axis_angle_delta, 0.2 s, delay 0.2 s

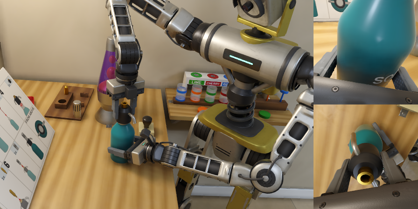R 314 -260 189, 0 0 -100, -96 27 0, 51. L 315 -272 52, 18 -96 -23, -98 -18 0, 82. Base. Camera 901 313 728, -68 -52 -52, -65 75 11

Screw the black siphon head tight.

right position: 0.1 0.0 0.0; rotation: -0.15 -0.99 0.04 0.5; gripper: 6.4
left position: 0.0 0.0 0.0; rotation: 0.97 -0.23 -0.01 0.1; gripper: 7.0
base: 0.0 0.0 0.0
